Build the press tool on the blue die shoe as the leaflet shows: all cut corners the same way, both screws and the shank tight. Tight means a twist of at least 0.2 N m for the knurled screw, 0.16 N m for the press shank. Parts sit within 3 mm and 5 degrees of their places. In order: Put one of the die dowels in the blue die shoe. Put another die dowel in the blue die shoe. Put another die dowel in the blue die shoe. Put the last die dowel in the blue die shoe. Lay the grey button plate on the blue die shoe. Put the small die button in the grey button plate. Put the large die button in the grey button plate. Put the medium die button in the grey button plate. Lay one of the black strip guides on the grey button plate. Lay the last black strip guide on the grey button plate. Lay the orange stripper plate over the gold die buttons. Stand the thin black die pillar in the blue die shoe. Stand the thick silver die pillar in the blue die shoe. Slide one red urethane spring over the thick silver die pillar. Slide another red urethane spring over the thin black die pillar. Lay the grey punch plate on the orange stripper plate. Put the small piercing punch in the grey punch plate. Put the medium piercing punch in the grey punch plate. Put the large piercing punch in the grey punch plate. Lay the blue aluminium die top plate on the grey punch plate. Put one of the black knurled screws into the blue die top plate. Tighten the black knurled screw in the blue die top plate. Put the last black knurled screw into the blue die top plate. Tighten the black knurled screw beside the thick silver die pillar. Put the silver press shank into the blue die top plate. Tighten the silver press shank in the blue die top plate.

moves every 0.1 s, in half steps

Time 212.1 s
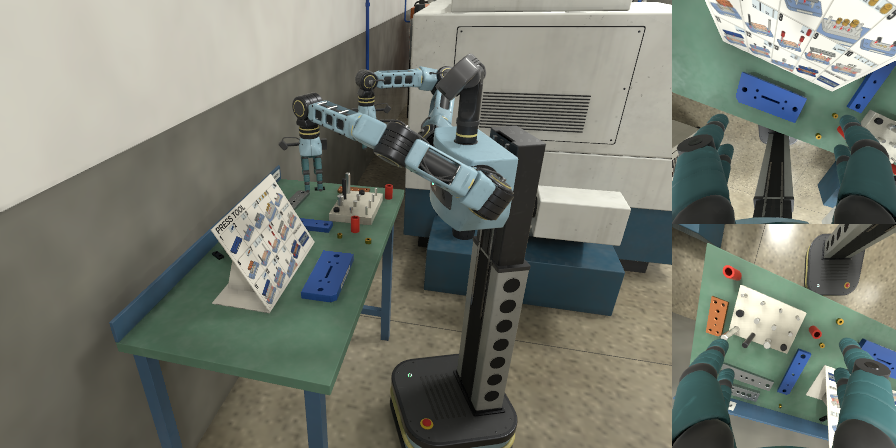C528 R525640676500600500513500401112t519434631i519566631m481566631r481434631e599593693 L478638579500600500487500599112t519566631i519434631m481434631r481566631e536596530

R503498498 L503498498
R502500499
R502502503497496502500
R502508509492488503500e502526516 L503500498
R501514517486478505500e503546528
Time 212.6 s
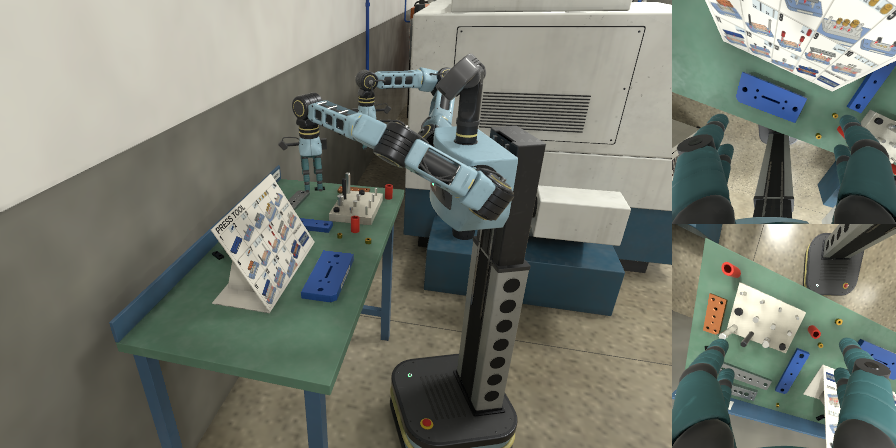C528 R524641677499600497516497401112t519434631i519566631m481566631r481434631e600594693 L478638578500600500487500599112t519566631i519434631m481434631r481566631e536596530

R499526521482468506500e498566537
R491536522479458509500e494582542
R484548515477444513500e483596543
R472554503478432514500e466604544
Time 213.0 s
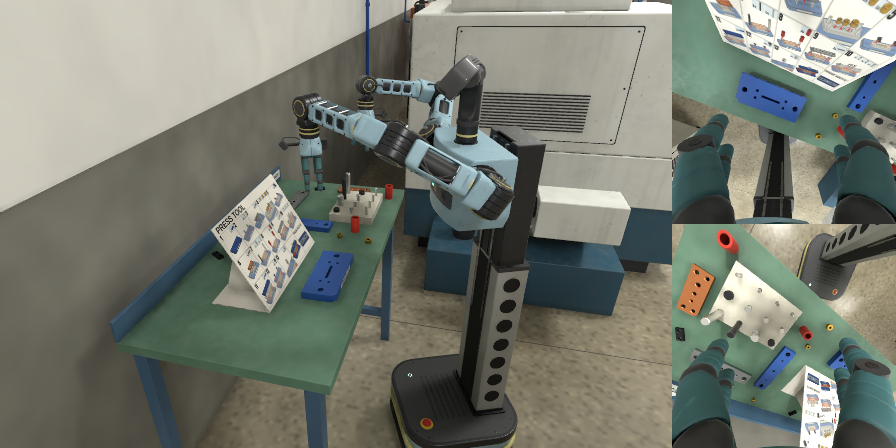C528 R522647681496599483541486410112t519434631i519566631m481566631r481434631e599606700 L478638579500600500487500599112t519566631i519434631m481434631r481566631e536597530

R463558491479420516500e448606540
R451558475485410517500e428602535
R441552462492400519500e411588525
R435542451499396521500e400570514 Le498506504
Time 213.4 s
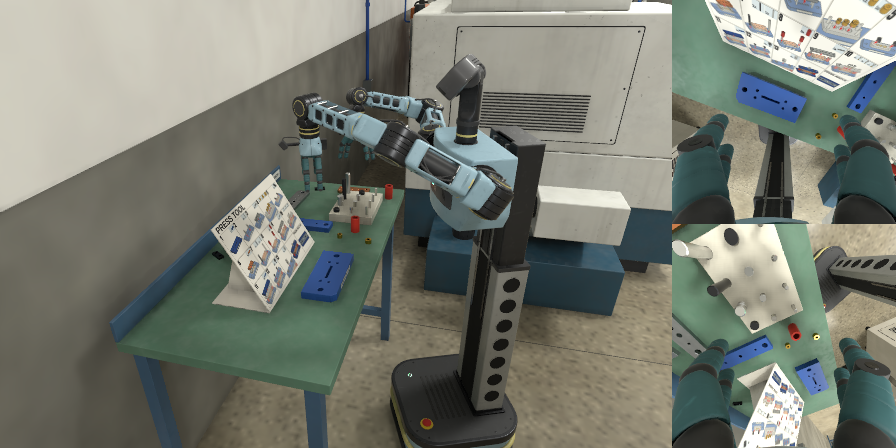C528 R514657677499596472582485445112t519434631i519566631m481566631r481434631e589624706 L478638579500600500487500599112t519566631i519434631m481434631r481566631e536596530

R434528447509394521500e395548504 Le497506502
R437514450516396521500e398522498
R440502458522402519500
R447492467525412516500
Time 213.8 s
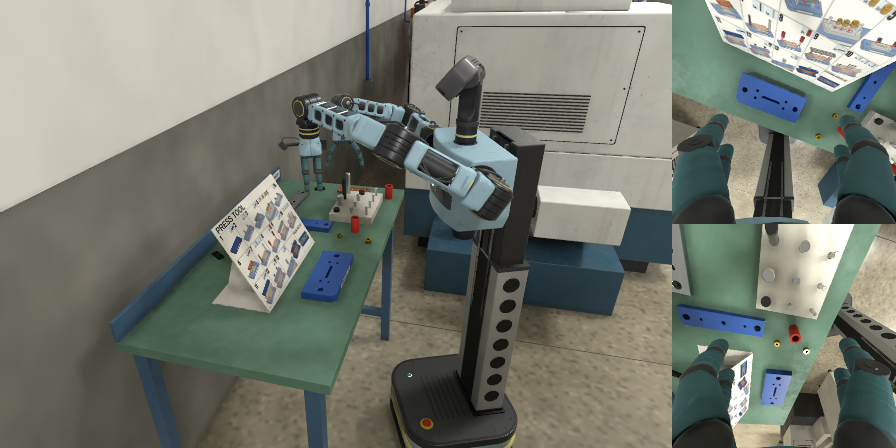C528 R503660669503598481600497501112t519434631i519566631m481566631r481434631e571629706 L478638578500600500487500599112t519566631i519434631m481434631r481566631e536597530

R455484477528424514500e427480483
R463480485527438512500e445470484 Le498498504
R472480493524454509500e459470486
R483482498519468505500e474474489
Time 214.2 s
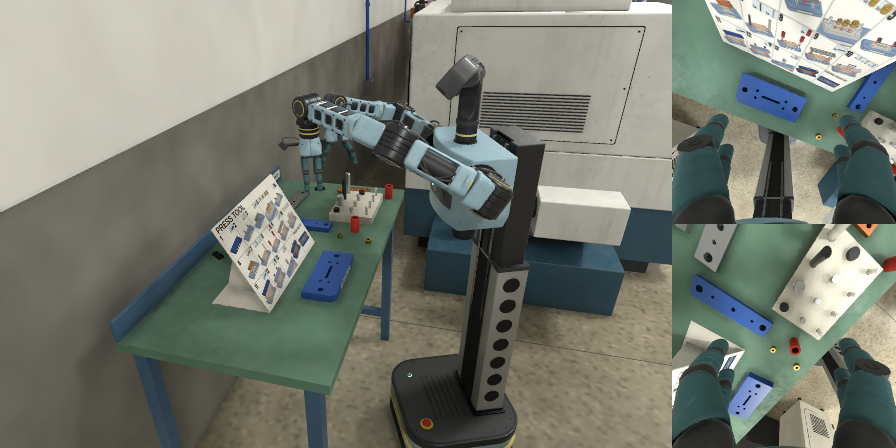C528 R496657667501600496593500535112t519434631i519566631m481566631r481434631e561625704 L478638578500600500487500599112t519566631i519434631m481434631r481566631e536596529

R490486500512480503500e484480492
hold
hold
hold
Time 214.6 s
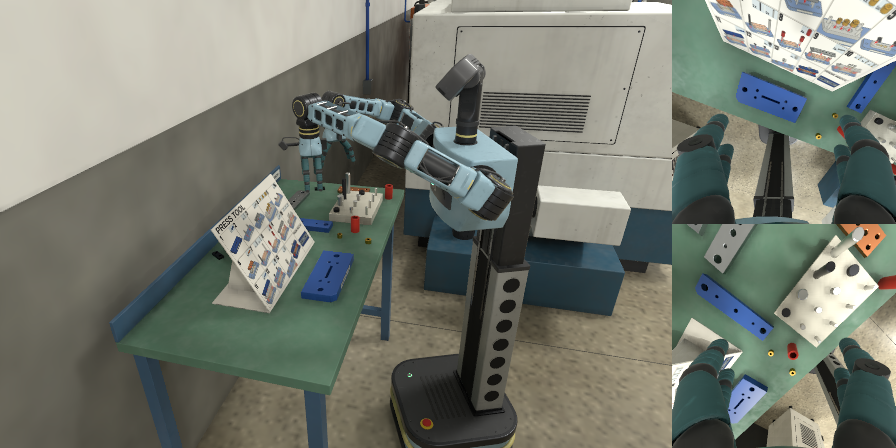C528 R495656668500600500591500541112t519434631i519566631m481566631r481434631e559623703 L478638579500600500487500599112t519566631i519434631m481434631r481566631e536597530

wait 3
R505498496
R506496495
hold
hold
